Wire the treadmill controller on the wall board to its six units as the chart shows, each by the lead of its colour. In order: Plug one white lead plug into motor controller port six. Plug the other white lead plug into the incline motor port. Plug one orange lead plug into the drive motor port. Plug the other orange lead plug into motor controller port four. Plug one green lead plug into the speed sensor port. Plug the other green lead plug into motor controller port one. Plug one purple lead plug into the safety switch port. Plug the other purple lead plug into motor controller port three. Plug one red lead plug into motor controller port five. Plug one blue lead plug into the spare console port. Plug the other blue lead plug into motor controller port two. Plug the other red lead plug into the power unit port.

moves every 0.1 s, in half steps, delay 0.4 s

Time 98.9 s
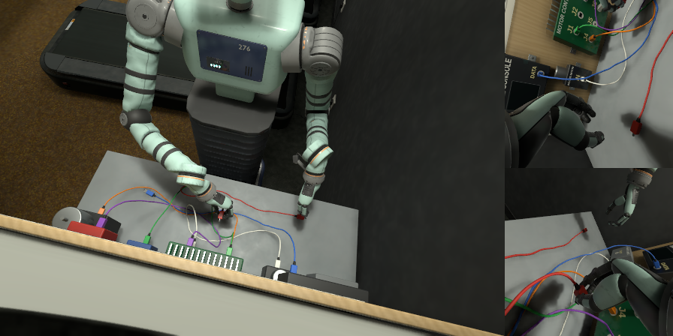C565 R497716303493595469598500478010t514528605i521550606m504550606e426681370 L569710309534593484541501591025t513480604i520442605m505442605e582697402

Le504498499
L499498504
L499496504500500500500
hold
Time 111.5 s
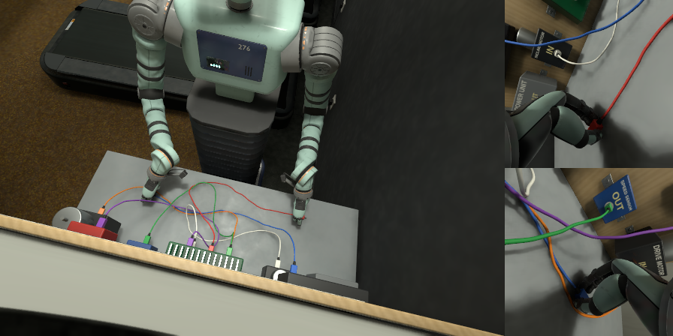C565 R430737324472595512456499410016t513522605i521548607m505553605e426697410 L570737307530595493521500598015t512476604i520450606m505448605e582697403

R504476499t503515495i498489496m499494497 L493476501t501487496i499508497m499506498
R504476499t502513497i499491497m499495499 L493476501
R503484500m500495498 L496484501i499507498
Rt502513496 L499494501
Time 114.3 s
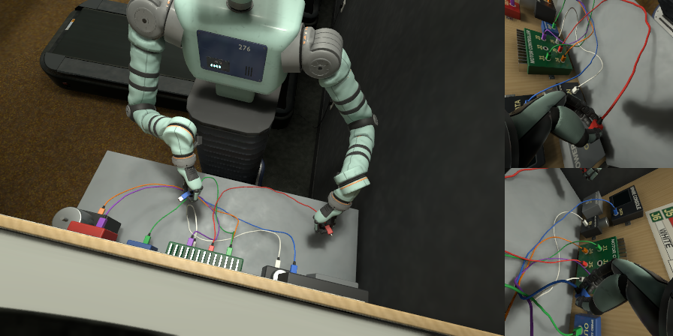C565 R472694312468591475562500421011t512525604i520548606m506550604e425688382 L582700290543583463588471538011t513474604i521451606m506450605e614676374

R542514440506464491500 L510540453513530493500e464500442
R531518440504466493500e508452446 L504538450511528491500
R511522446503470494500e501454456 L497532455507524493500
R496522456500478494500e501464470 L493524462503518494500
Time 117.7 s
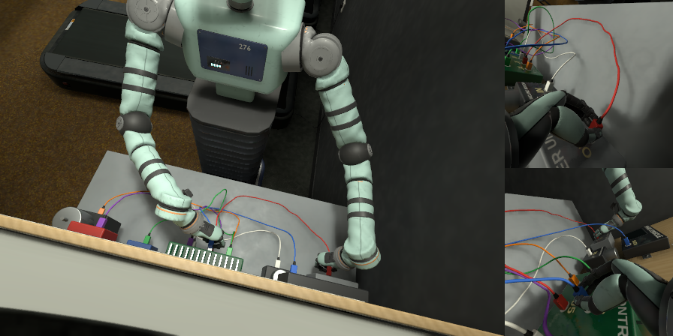C565 R492701276496596472597497475011t516525605i521548606m505550604e432665353 L586718260534586463588457480011t513474604i520451605m505450605e597667340

R500500511
R500500514t498518494i499491497m499493497
R500496517t498513496i499494498m499494498
R501496516
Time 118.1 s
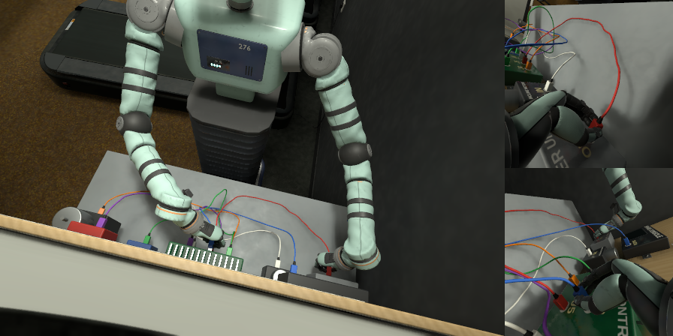C565 R492701277495596472597497474011t515525604i520548606m506550604e432666353 L586718260534586463588457480011t513474604i519450606m506450605e597667340

R500496511t500513496m499493497
hold
Lt500483494
hold
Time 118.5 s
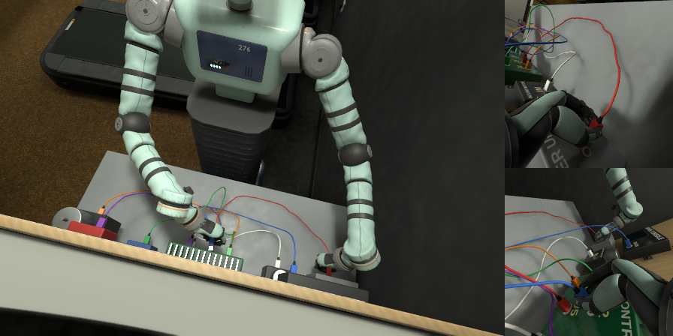C565 R492701279495596472597497474011t512525604i521547606m505551605e431667355 L586718259534586463588457480010t514473604i519450606m506450604e597667340

hold
hold
hold
R500496503
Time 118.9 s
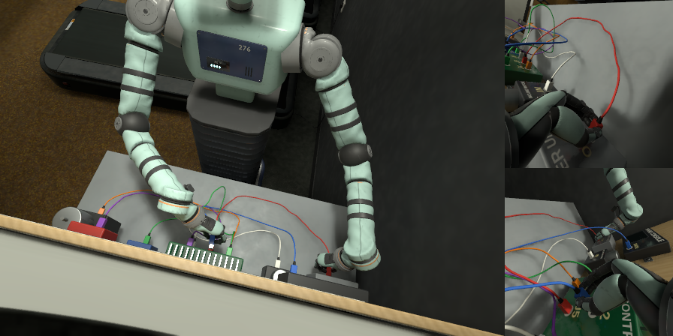C565 R493701280495596472597497474012t512525604i520548606m505551605e430668355 L586718259534586463588457480011t513474604i519450606m506450604e597667340

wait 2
R499498501500502500500
R499498499500508500500
R497496494497516500500
R496496493497518500500 Lt499483494i499510496m499508497
R497496494499516501500e497494494
R497496492
R496496487e497484489
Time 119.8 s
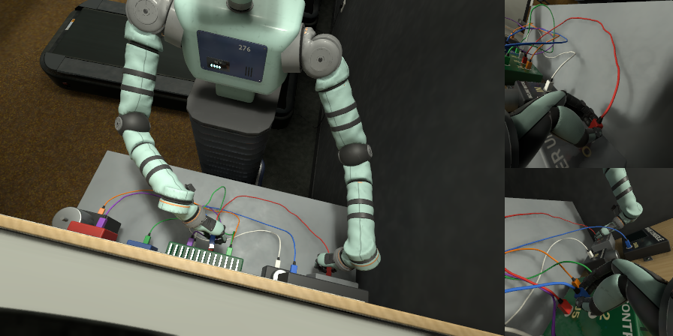C565 R493701280495596472596497472012t512525604i520548606m505551605e430668355 L586718259534586463588457480011t513474604i519450606m506450604e597667340

R496496487e500484489
R494498489e503490494
Rt499516495m500492496
R497498494500502500500t501517494i499493497m500491496 Lt500488497i499507498m500506498
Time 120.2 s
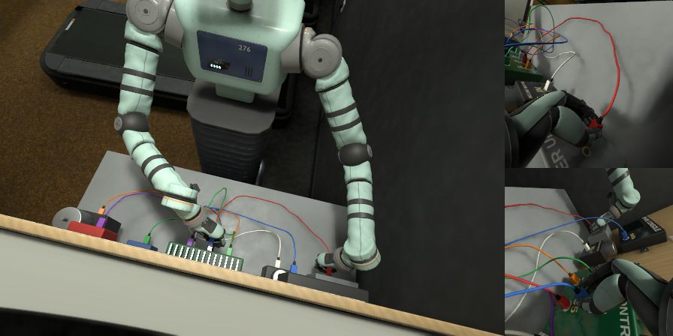C565 R492701278491595472592498461012t512525604i520548606m505551605e430667355 L586718260534586463588457480011t513474604i520451605m505450605e598668340

Rt501519494i499492497 Lt500487496m500506497
R497498500 Lt500485495i498508497m500507497
Ri498492497m499491496 Lt500482494i498509497m499508496
R497498500t502524490i497490496m499488494 Lt501476491i497512495m499511495
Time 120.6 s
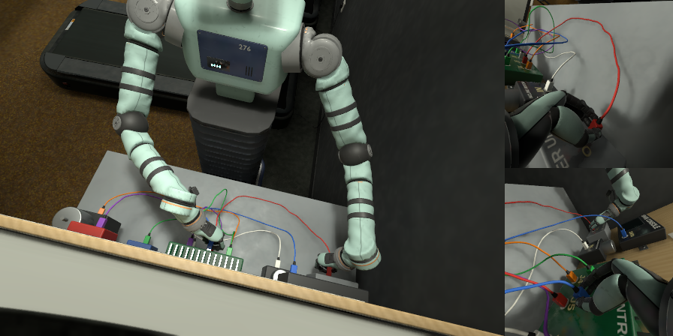C565 R492701276491595472592497462011t512525604i520547606m505550604e430665353 L586718260534586463588457480011t512474604i520451605m505450605e597667340

R494498497t503531486i496486494m499485492 L497496497t503470486i497516493m499514493
R491500492t503532485i496485494 L497496492t503469485m499515492
R486502480i496484493m499484491 L497498480i497517492
R484504473 L496500473m498516492
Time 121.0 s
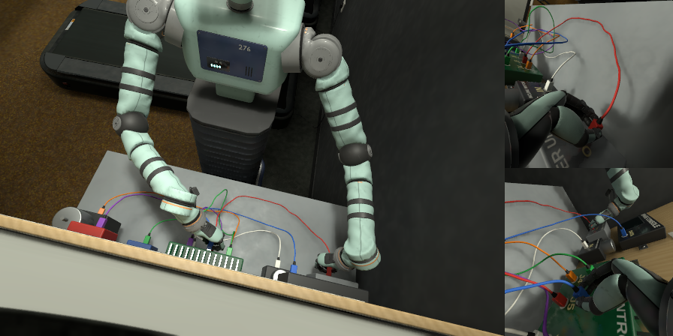C565 R492701276490595472592498461011t512525604i521547606m505550604e430665353 L586718260534586463588457480011t512474604i520451606m506450605e597667340

R484504476 L496498476
Rt505532484i499482491m502486493 Lt502469485i493516493m500516492
R480502477500502500500
R482502479
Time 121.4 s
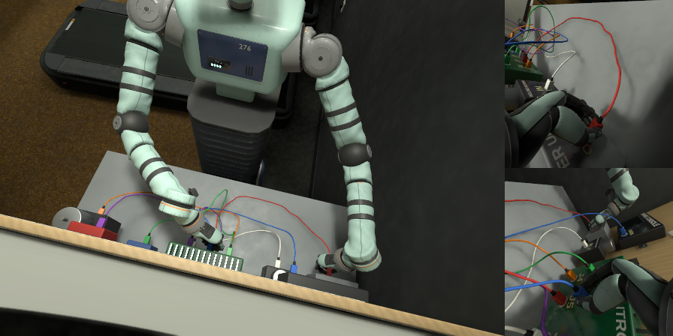C565 R491701274491595472592497461010t513526604i519548606m506550604e431664352 L586718259534586463588457480010t513473604i522451605m504450605e596667338

hold
Ri493484493
R486506483499504501500 L497502486
R487508487493504501500 L497502489497494500500
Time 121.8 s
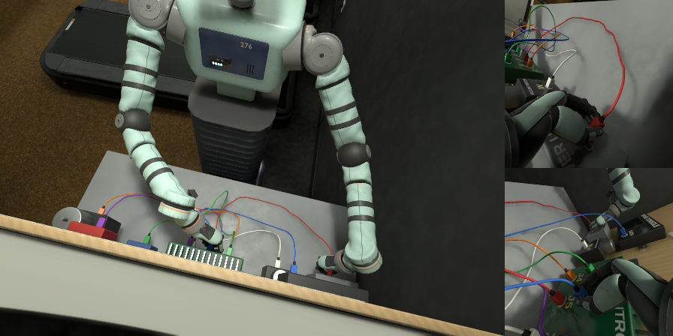C565 R492701274491595471593497463010t512526604i520548606m502550604e432663352 L586718258534586463588457480010t515473604i525452605m509450605e594665336

R489508492490506501500 L494502492493488501500
R487506487493506501500 L493500496
R486506483 L496500499497498500500
L496500499
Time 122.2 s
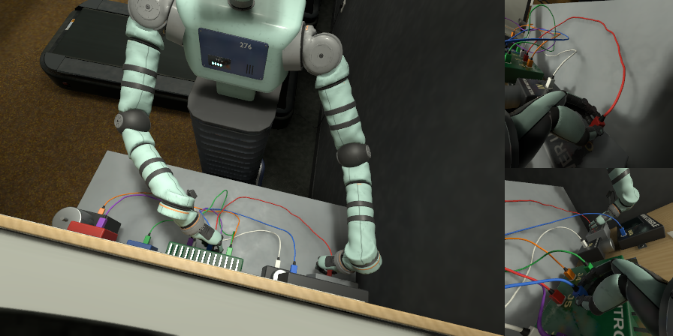C565 R491700274491595470593497463010t513526604i524546605m503550604e432663352 L586718258534586463588457480010t516473604i526451605m509450605e594666336

hold
Lt503469484
hold
R486504486
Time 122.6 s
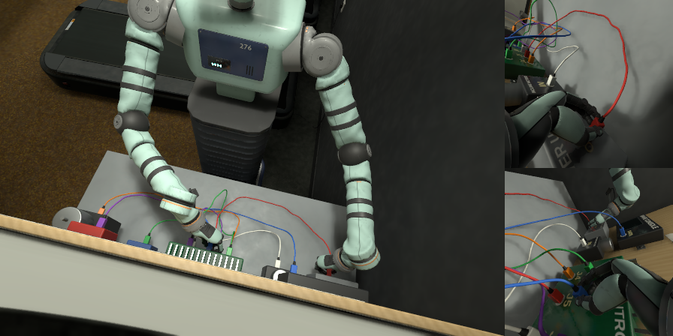C565 R491701274490593465592496461010t513525604i524546605m504550604e430665353 L586718258536585461589457487010t515473604i525452605m509450605e597668340

R491500492
R499498499t502525490i494488494m501489495
R499498499t501509498i498496499m501496499
Rt500499500i500501500m500501500
R499498501i500502500
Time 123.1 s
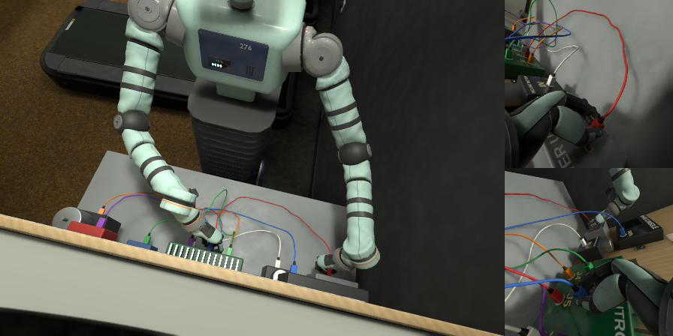C565 R491701274490593465592496461010t513525604i524546605m504550604e430665353 L586718258536585461589457487010t514473604i525452605m509450605e597668340

Rt500499500i500502500m499502500
Rt500499500i501502500m499503500
Rt500496499i501507499m499507500
Rt500495500i500510500m500511501
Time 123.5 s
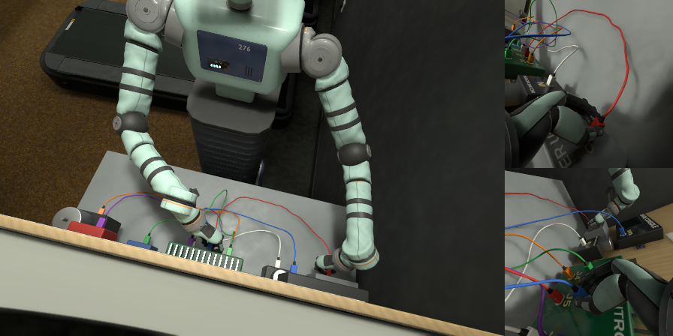C565 R491700274489593466592496460013t514523605i524547606m504551604e430665353 L585718258536585462589456487010t516474604i525452605m509450605e597668340

Rt500497500i498509500m501512501
Rt499500500i496505500m501512501
R499498499t500502500m502510501
hold
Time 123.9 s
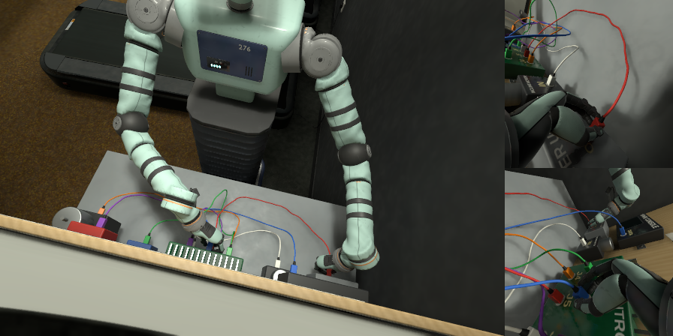C565 R491701274489593466592496460019t513521604i525551605m504553603e430666354 L586718258536585462589456487010t516474604i525452605m509450605e597668340

Rt500501500i499500500m501506502
hold
R499496501m500502501
R499486504m499501501
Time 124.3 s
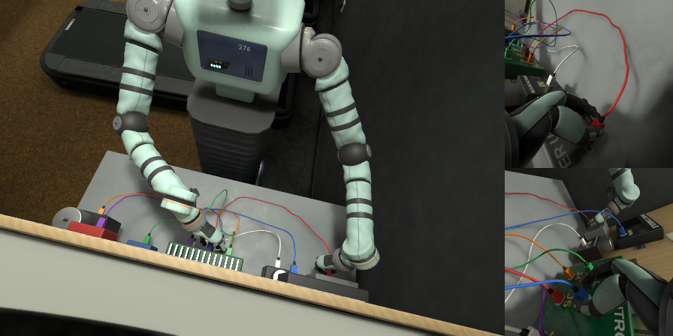C565 R491701274489593466592496460028t513520604i521558605m506563604e430666354 L586718258536585462589456487010t516473604i525452605m509450605e597668340

R501476507m499500501
R501472510m499497500
R500474511m499494499
R499484507m500493499
hold
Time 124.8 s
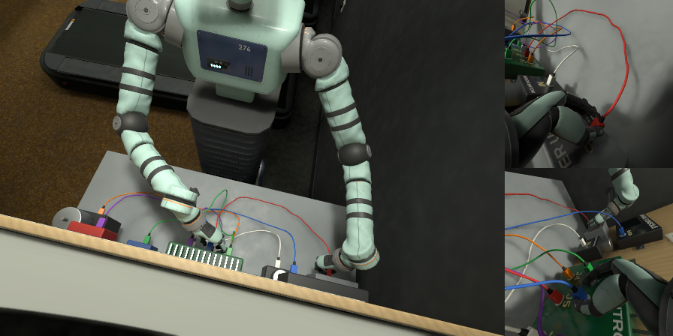C565 R491699274489593466592496460029t513520604i520558605m506566606e430665353 L586718258536585462589456487010t516473604i525452605m509450605e597668340

Rm500497500
hold
hold
L496500493497498500500
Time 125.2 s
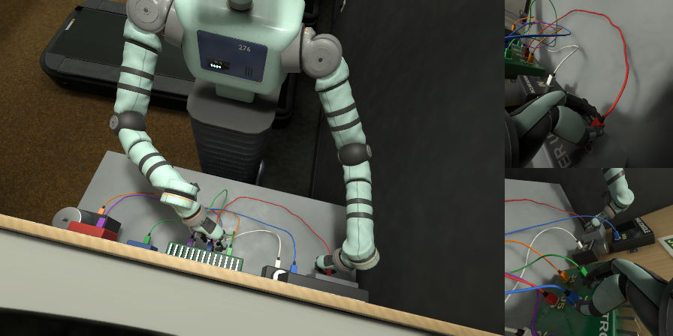C565 R492695276489593466592496460027t513520604i520558605m505561605e428664353 L586718258536585462589456486010t516473604i525452605m509450605e597668340

L496500487497496500500
L497500486
L496500484
hold
hold
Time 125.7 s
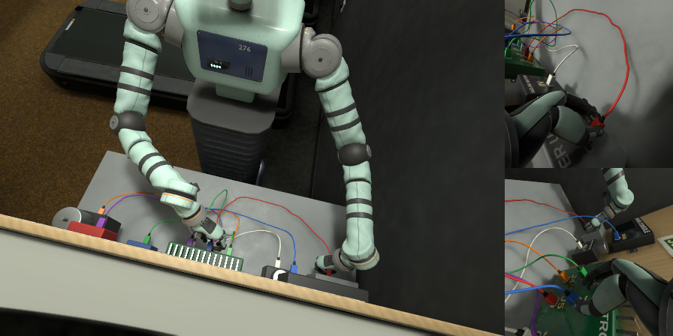C565 R492695276489593466592496460026t513520604i520558605m505559605e428664353 L585718257536585461589456488010t516473604i525452605m509450605e597668340

L499500487499500501500
R499500496
hold
R497506494503492500500
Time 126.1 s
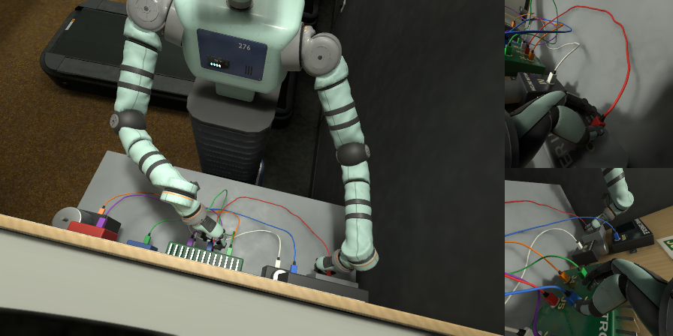C565 R492694276489593465592496460026t513520604i520558605m505559605e429664353 L585718257537585462589456489010t517473604i526452605m509450605e596667339

R496514493504486501500
R494520494506482503500
R494522494507480501500
R494520494507482501500
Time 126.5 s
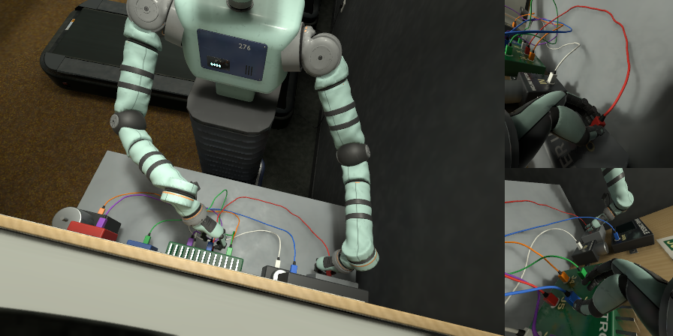C565 R492694276489593466592496460026t513520604i520558605m505559605e429664353 L585718257536585462589457489010t517473604i526452605m509450605e596667339

R496516493504486501500
R497508494503492500500
hold
hold
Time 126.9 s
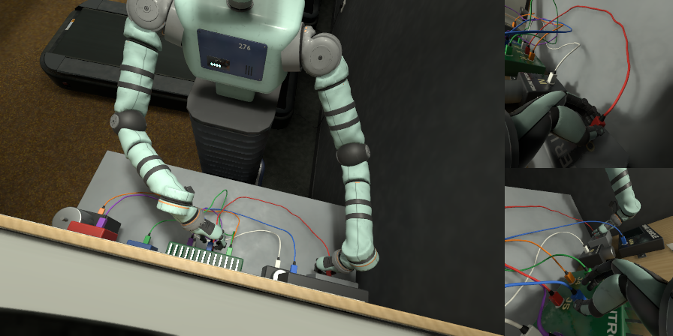C565 R491699276492594468596499473025t513520604i520558605m505558605e430663352 L585718257536585462589457489010t517473604i526452605m509450605e596667339

Rt500503500i500498500m500497500
Rt500505500i500496500m500495500
Rm500495500
Rt500504500i500496500m500495500
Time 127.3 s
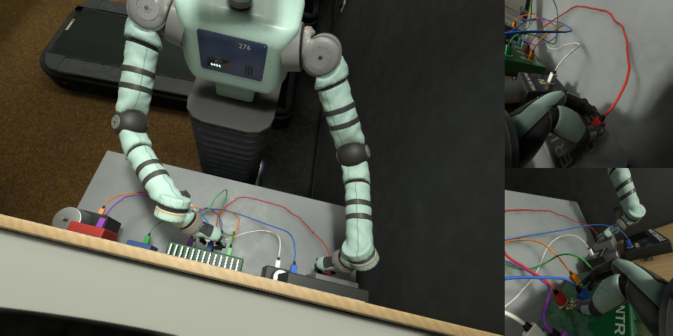C565 R491701276494595470598500479025t513520604i520558605m505558605e431662351 L585718257536585462589457489010t518473604i526452605m509450605e596667339

Rt500504500i500496500m500495500
Rt500504500i500496500m500495500
Rt500499500i500496500m500499500
Ri500496500
Rt500506498i499499499m500496498
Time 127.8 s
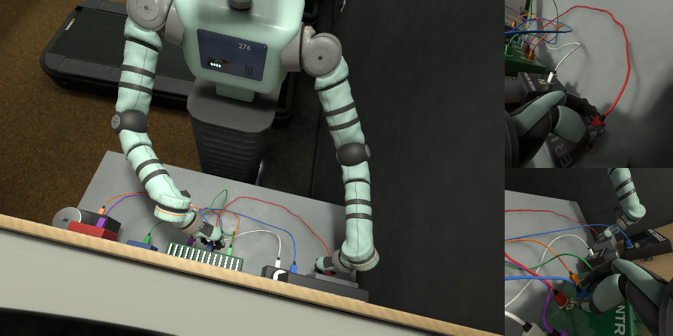C565 R491701276494595470598500479017t513524605i520555605m505554605e431662351 L585718257536585462589457489010t518473604i526452605m509450605e596667339

Rt501515496i499496499m500493497
Rt501518494i498494497m500491496
Rt501516495
R500500494i499493497
Ri499493498m499491496
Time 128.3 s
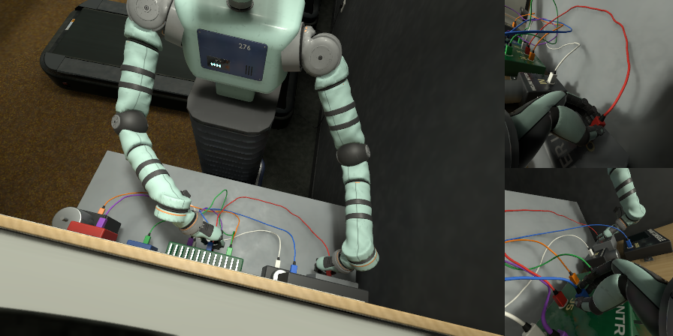C565 R491701276494595470598500479013t513525604i520550605m505551605e431662351 L585718257536585462589457489010t518473604i526452605m509450605e596667339

R499500496
hold
hold
hold
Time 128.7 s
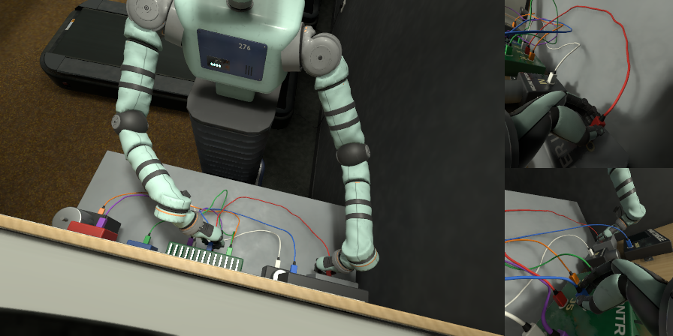C565 R491701276494595470598500479011t513527604i520550605m506550605e431662351 L585718257536585462589457489010t517473604i526452605m509450605e596667339

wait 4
R497502492
R497504489
Rt501517494m499491496 L497502486
Rt501519493i498492497m499490496
Rt501521492i498491496m499489495
hold
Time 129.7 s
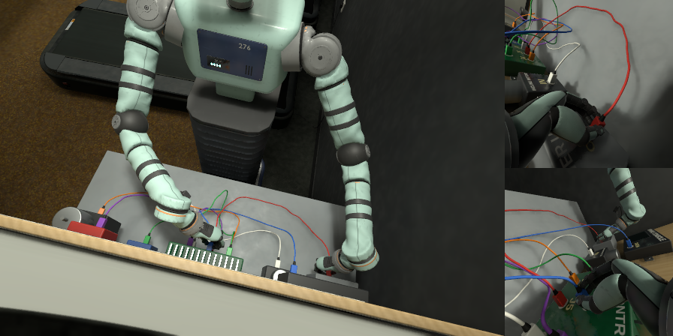C565 R491701276494595470598499479011t513527604i520550605m506550605e431662351 L585718257536585462589457489010t517473604i526452605m509450605e596667339

R496504490t502527488i498488495m498486493
R493504484t502531485i497486494m498484492
R490506479i497485494
R487506476501500501500
R486506477m497484491
Rt501531485m497484492
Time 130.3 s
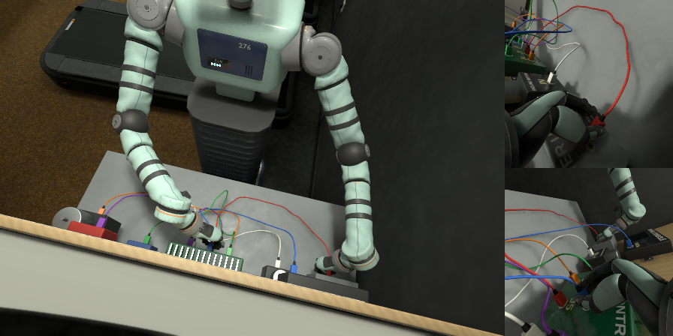C565 R491701275494595470598499479010t514528604i520550605m506550605e431662351 L585718257536585461589457489010t517473604i526452605m509450605e596667339

hold
hold
R493506487 L499500493
R497504492t500524490i498488496m496487494 L499498499t500476490i493513495m496513494
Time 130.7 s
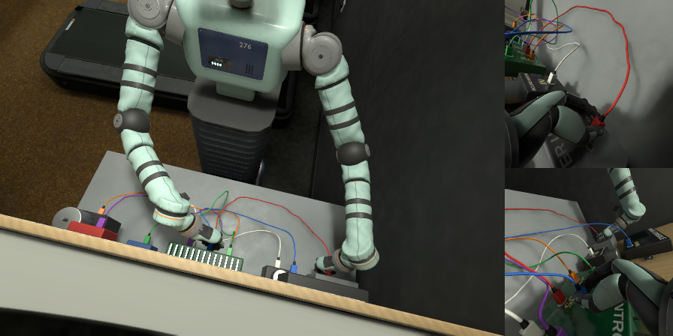C565 R491701274494595470598500480010t516528604i519551605m509550605e433661350 L585718257536585461590457489010t517473604i526452605m509450605e595667338

R499502493t500509498i500496499m498496499 L500498497t500491498i497504499m498504499
Rt500499500i500501500m500501500 Lt501500500i500499500m501500500
Ri500502500m501502500 Lt501501500i501499500m501499500
Rt499499500i500502500m501502500 Lt500501499i501498499m501498499
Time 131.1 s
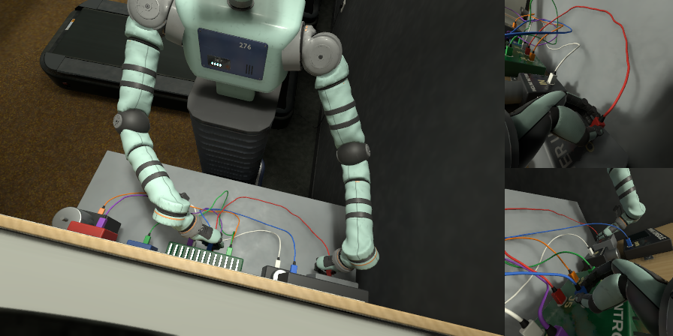C565 R491701274494595470598500480010t517528604i519551605m509550605e432661350 L585718257536585461590457489010t516473604i525452605m509450605e596668339

Rt499499500i500503500m501502500 Lt500502499i501498499m500498499
Rt499495500i500506500m501506500 Lt499505499i501493499m500494499
Rt497495499i500505500m499506499 Lt497507500i498492500m498493500
R497496506t496495499 Lt496504501i496494501
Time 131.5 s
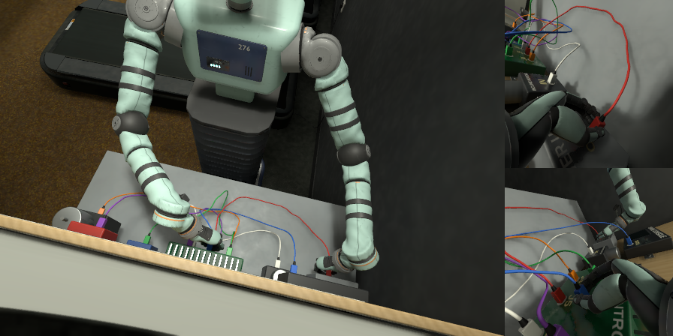C565 R491701273494595471598500480014t517526605i520552605m509552605e432661350 L585718256536585461589457489014t517476604i526450606m509448606e597668340

Rt497498500m497502500 Lt497500501m497498501
Rt498500500 L497496503i497500500
Lt499498500i497500500m498501500
Rm499499500
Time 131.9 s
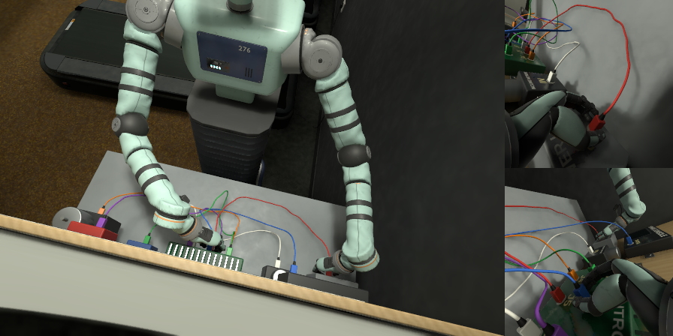C565 R491701273494595470598500480024t516521604i520557605m509557605e432661350 L585718256536585461589457489025t516481604i525443605m509442605e597668340

hold
R499494504 L497494503
R500474511 L492480509m499501500
R502456524497504500500 L487468518497498500500
R507458547492514506500 L490464535493492501500
